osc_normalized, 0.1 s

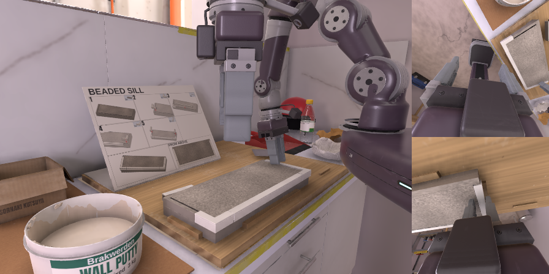R 221 -363 73, -17 15 -97, -69 -72 1, 25. L 406 83 256, 0 0 -100, 0 -100 0, 94. Base. Camera 440 421 312, 0 -98 -22, -100 0 1

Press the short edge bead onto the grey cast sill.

[0.000, -0.001, 0.037, 0.000, 0.000, 0.000, 0.47, 0.000, -0.002, 0.000, 0.000, 0.000, 0.000, -1.00, 0.000, 0.000, 0.000]
